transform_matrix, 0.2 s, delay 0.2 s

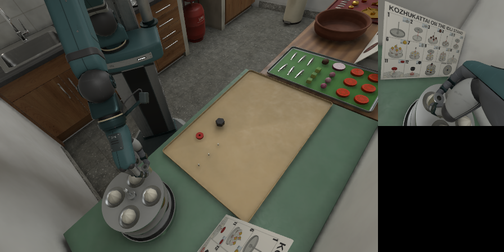R 672 73 242, 4 21 -98, 98 -19 0, 7, tips 15 31 124, 15 62 125, 7 45 63. Camera 932 201 705, -61 3 -79, 23 96 -14
matrix: 0.191 0.981 0.038 0.672 0.959 -0.195 0.207 0.073 0.210 -0.003 -0.978 0.242; gripper: 0.007; thumb: 0.015 0.031 0.124; index: 0.015 0.062 0.125; middle: 0.007 0.045 0.063

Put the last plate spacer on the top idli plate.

matrix: 0.289 0.956 0.057 0.696 0.934 -0.294 0.202 0.007 0.210 -0.005 -0.978 0.249; gripper: 0.000; thumb: 0.015 0.040 0.121; index: 0.017 0.054 0.122
